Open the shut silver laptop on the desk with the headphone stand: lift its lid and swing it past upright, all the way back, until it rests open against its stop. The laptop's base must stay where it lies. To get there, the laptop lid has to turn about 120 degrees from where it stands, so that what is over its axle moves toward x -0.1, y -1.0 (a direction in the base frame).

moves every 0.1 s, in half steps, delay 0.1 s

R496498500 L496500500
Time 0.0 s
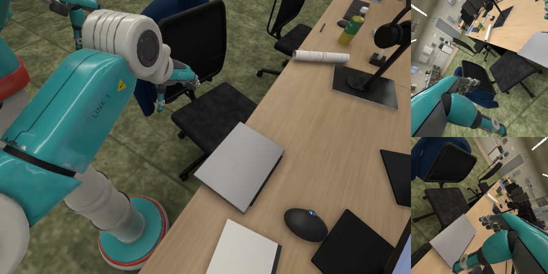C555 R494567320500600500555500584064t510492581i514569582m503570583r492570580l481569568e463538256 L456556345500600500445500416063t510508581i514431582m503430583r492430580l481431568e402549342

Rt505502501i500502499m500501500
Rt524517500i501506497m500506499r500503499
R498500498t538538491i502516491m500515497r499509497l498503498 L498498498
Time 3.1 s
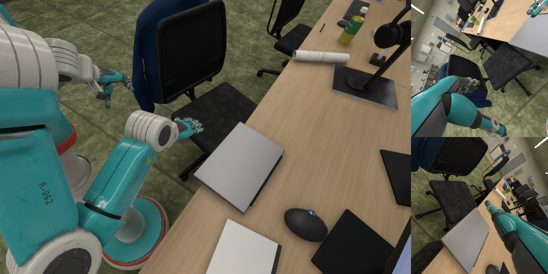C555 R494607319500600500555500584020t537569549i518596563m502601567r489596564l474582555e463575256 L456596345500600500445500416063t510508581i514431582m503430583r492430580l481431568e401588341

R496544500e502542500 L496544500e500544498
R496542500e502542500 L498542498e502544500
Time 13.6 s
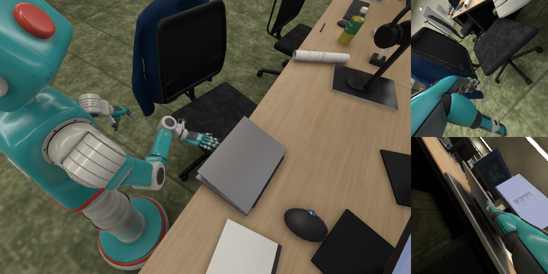C555 R513667356548587488585451481021t537569549i518596563m503603566r488597562l474582555e471640311 L437655370497600495446494416063t510508581i514431582m503430583r492430580l481431568e378639353

R527424478r499502497
R534418472
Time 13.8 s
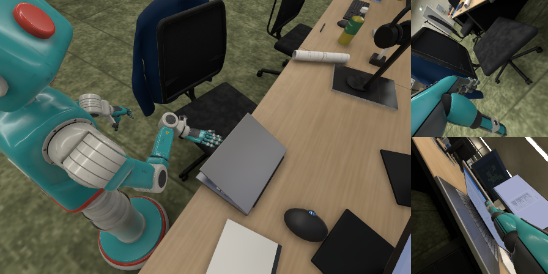C555 R515660354548587488585451481021t537569549i518596563m503603565r488598562l474582555e472640309 L437655370497600495446494416063t510508581i514431582m503430583r492430580l481431568e378639353

R542418467m499502497r500501498e527494488
R550418461r500501499e520494493
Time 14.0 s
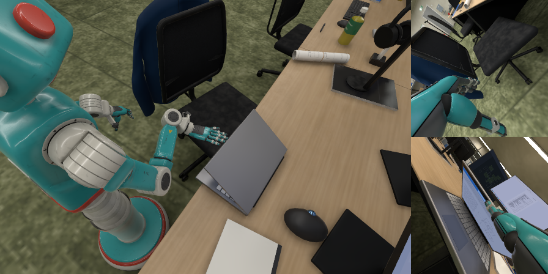C555 R519651351548587488585451481021t537569549i518596563m503603565r488598562l474582555e475640307 L437655370497600495446494416063t510508581i514431582m503430583r492430580l481431568e378639353

R557424454e522492493
R565430448m499502497r500501499e533488486
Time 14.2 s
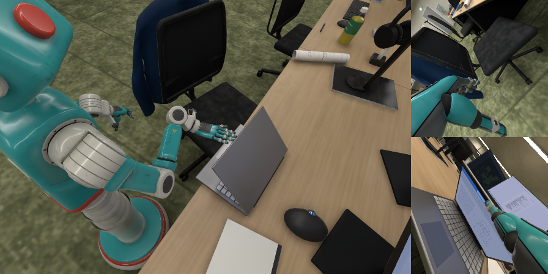C555 R525643347547587488585451481021t537569549i518596563m503603565r488597562l474582555e477639306 L437655370497600495446494416063t510508581i514431582m503430583r492430580l481431568e378639353

R573440443r499500500
R578450439r499499500
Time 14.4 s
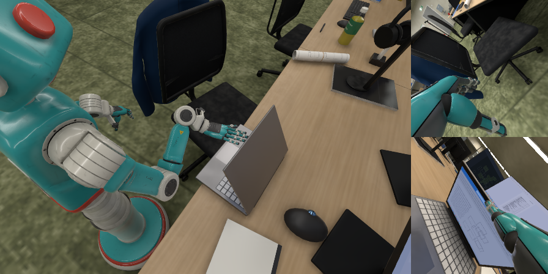C555 R532636342547587488585451481021t537569549i518596563m504603565r489598562l474582555e481638305 L437656370497600495446494416063t510508581i514431582m503430583r492430580l481431568e378639353

R580462437m498501499
R582474435r500499501
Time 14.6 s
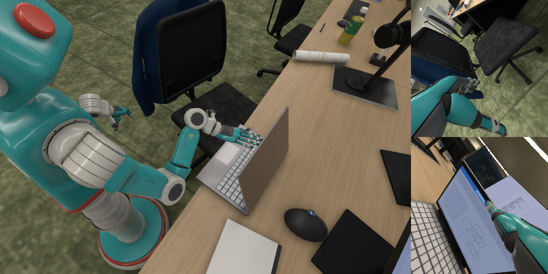C555 R540631336548587488585451481021t537569549i518596563m504604564r488597563l474582555e485636302 L437655370497600495446494416063t510508581i514431582m503430583r492430580l481431568e378639353

R582486435m497500500r501499501
R582496435m497498501r501499502
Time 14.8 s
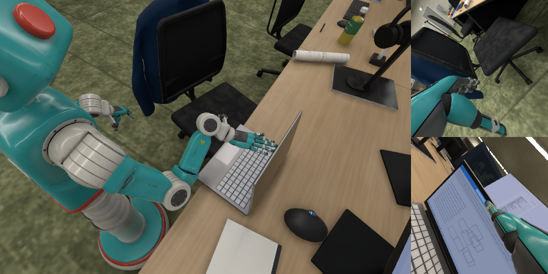C555 R549629329548587488585451481022t537569549i518596563m504604564r488597563l474582555e489634298 L437655370497600495446494416063t510508581i514431582m503430583r492430580l481431568e378639353

R580506437m496498502
R576514439e526476470
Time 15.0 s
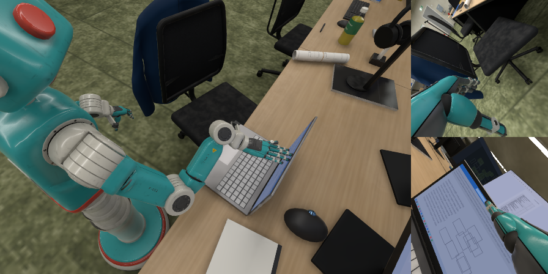C555 R558629322548587488585451481021t537569549i518596563m503603564r489596564l474582555e492632295 L437655370497600495446494416063t510508581i514431582m503430583r492430580l481431568e378639353

R571522444m498498503
R561526450m498498502
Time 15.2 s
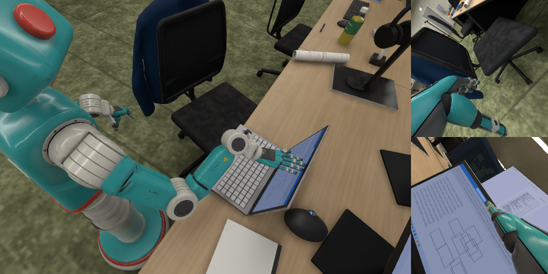C555 R566631316548587488585451481021t537569549i518596563m502603565r489596564l474582555e495630292 L437655370497600495446494416063t510508581i514431582m503430583r492430580l481431568e378639353

R552528459m499499501
R542528465m499499501r499500500
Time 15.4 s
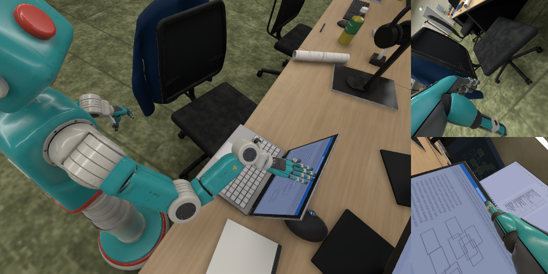C555 R572634311548587488585451481020t537569549i518596563m502602566r489596564l474582555e496628290 L437655370497600495446494416063t510508581i514431582m503430583r492430580l481431568e378639353

R530526474
R521520481m500499502
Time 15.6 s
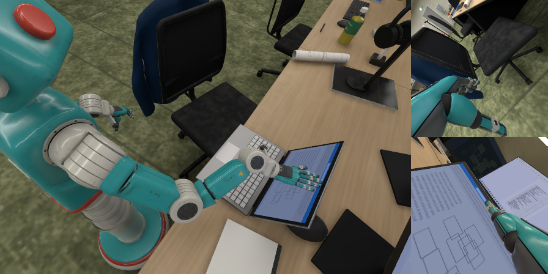C555 R577637308548587488585451481021t537569549i518596563m501602566r489596564l474582555e498626289 L437655370497600495446494416063t510508581i514431582m503430583r492430580l481431568e378639353

R515514487r499500500
R509510489m501498502
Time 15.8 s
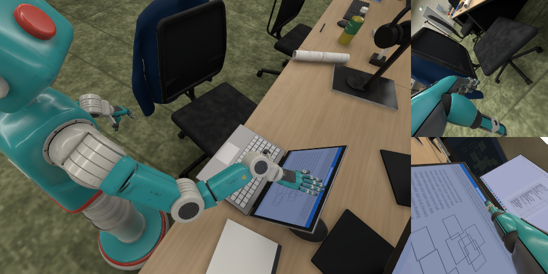C555 R579639306548587488585451481021t537569549i518596563m501602566r489596564l474582555e499625290 L437655370497600495446494416063t510508581i514431582m503430583r492430580l481431568e378639353

R504504494m501498502
Rr499500499
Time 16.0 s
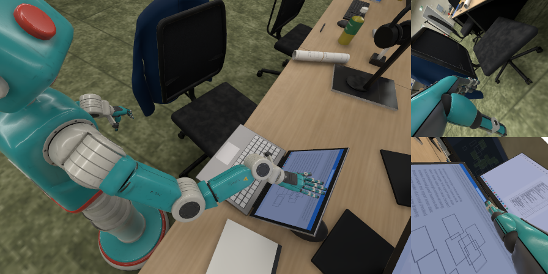C555 R580641305548587488585451481020t537569549i518596563m502602567r489596564l474582555e499625290 L437655370497600495446494416063t510508581i514431582m503430583r492430580l481431568e378639353

hold
Rr499500500
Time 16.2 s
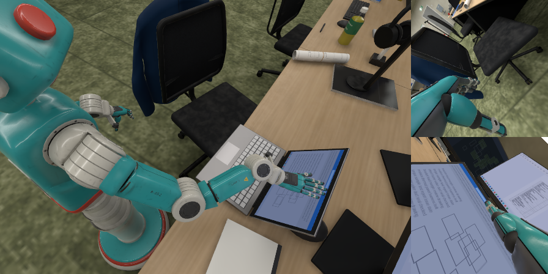C555 R580641305548587488585451481020t537569549i518596563m502601567r488596564l474582555e499624290 L437655370497600495446494416063t510508581i514431582m503430583r492430580l481431568e378639353

Rr500500501
hold
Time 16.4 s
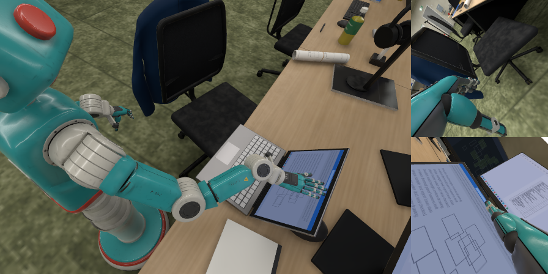C555 R580641305548587488585451481020t537569549i518596563m502601567r488596563l474582555e499624290 L437655370497600495446494416063t510508581i514431582m503430583r492430580l481431568e378639353

Rm501499502
R496498500
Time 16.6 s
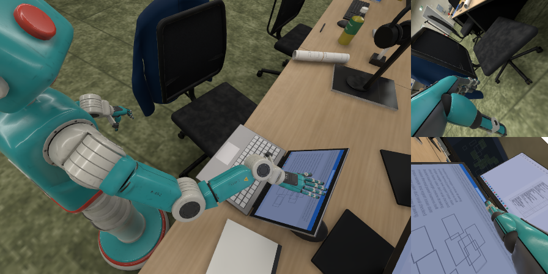C555 R580641305548587488585451481020t537569549i518596563m502601567r488596564l474582555e499624290 L437655370497600495446494416063t510508581i514431582m503430583r492430580l481431568e378639353

R494498500
Rm501497503
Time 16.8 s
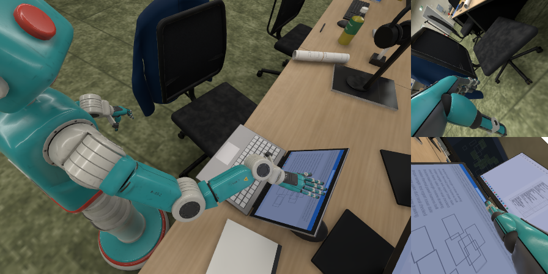C555 R580641306548587488585451481020t537569549i518596563m503601568r488596564l474582555e499625290 L437655370497600495446494416063t510508581i514431582m503430583r492430580l481431568e378639353

Rm500499500
Rm500501498
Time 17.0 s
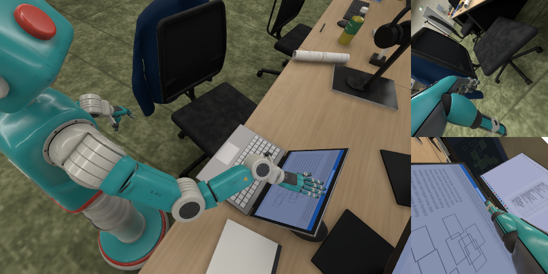C555 R580641306548587488585451481019t537569549i518596563m504600569r488596564l474582555e499625290 L437655370497600495446494416063t510508581i514431582m503430583r492430580l481431568e378639353

Rm499501498
R494496500m499501499
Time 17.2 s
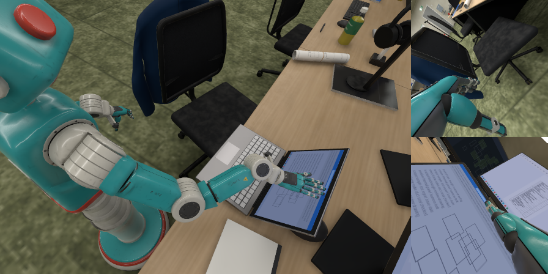C555 R580641306548587488585451481020t537569549i518596563m503600568r488596564l474582555e499625290 L437655370497600495446494416063t510508581i514431582m503430583r492430580l481431568e378639353

R483490511
R465480522
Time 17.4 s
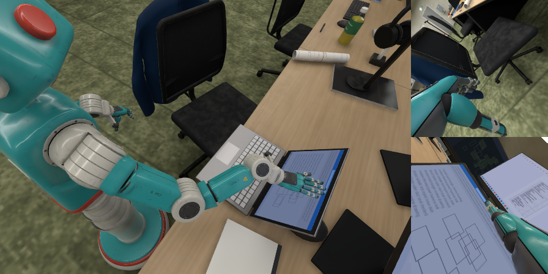C555 R579640306548587488585451481020t537569549i518596563m503601567r488596564l474582555e499625290 L437655370497600495446494416063t510508581i514431582m503430583r492430580l481431568e378639353

R444470538
R429460550
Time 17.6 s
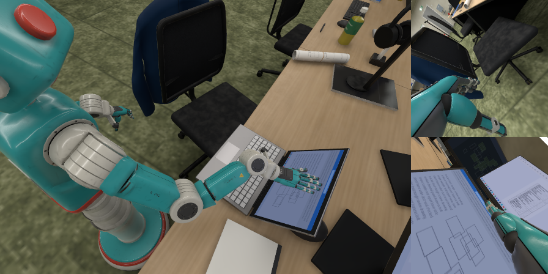C555 R575638309548587488585451481020t537569549i518596563m503601567r488596564l474582555e498626290 L437655370497600495446494416063t510508581i514431582m503430583r492430580l481431568e378639353

R423458555
R427460553e487512517
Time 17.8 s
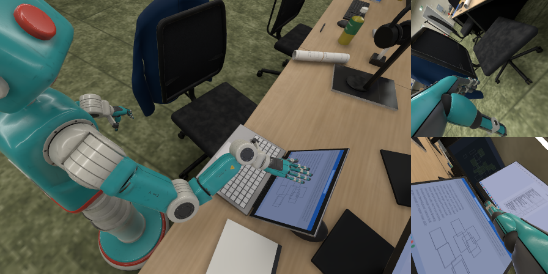C555 R568634315548587488585451481020t537569549i518596563m502601567r488596564l474582555e495629290 L437655370497600495446494416063t510508581i514431582m503430583r492430580l481431568e378639353

R440468542
R458478529
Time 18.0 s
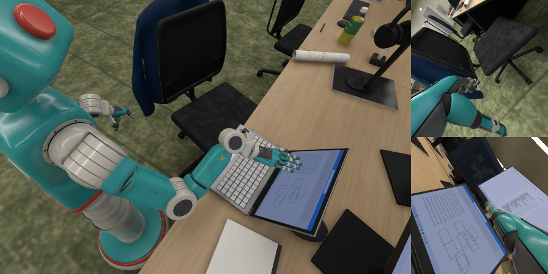C555 R561630320548587488585451481020t537569549i518596563m502601567r488596564l474582555e494630292 L437655370497600495446494416063t510508581i514431582m503430583r492430580l481431568e378639353

R477488513
hold
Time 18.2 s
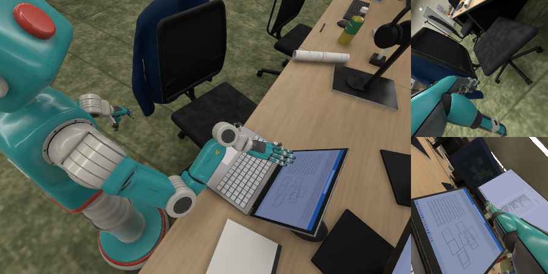C555 R557628323548587488585451481020t537569549i518596563m503601567r488596564l474582555e493631294 L437655370497600495446494416063t510508581i514431582m503430583r492430580l481431568e378639353

hold
hold
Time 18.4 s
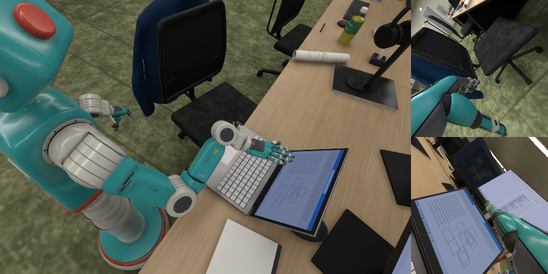C555 R557628323548587488585451481020t537569549i518596563m502601567r488596564l474582555e493631294 L437655370497600495446494416063t510508581i514431582m503430583r492430580l481431568e378639353

hold
hold
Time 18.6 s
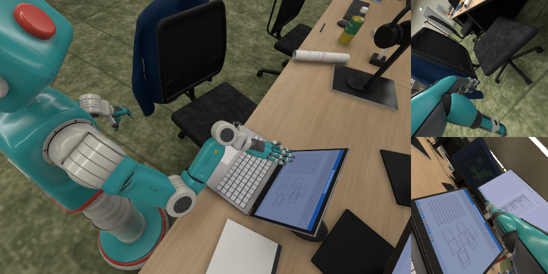C555 R557628323548587488585451481020t537569549i518596563m502601567r488596564l474582555e493631294 L437655370497600495446494416063t510508581i514431582m503430583r492430580l481431568e378639353

hold
hold
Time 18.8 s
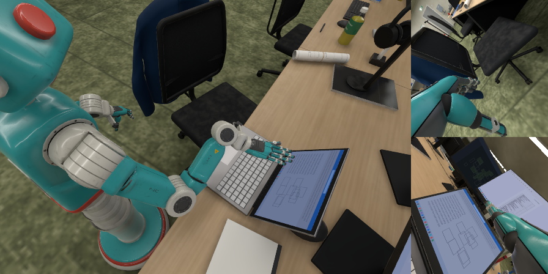C555 R557628323548587488585451481020t537569549i518596563m502601567r488596564l474582555e493631294 L437655370497600495446494416063t510508581i514431582m503430583r492430580l481431568e378639353

hold
hold
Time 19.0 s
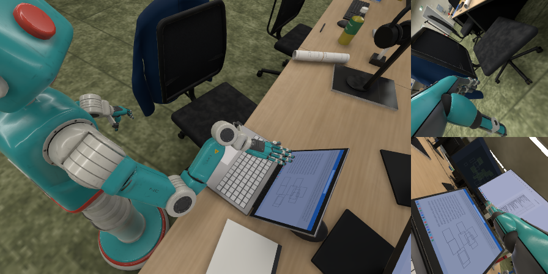C555 R557628323548587488585451481020t537569549i518596563m502601567r488596564l474582555e493631294 L437655370497600495446494416063t510508581i514431582m503430583r492430580l481431568e378639353

done
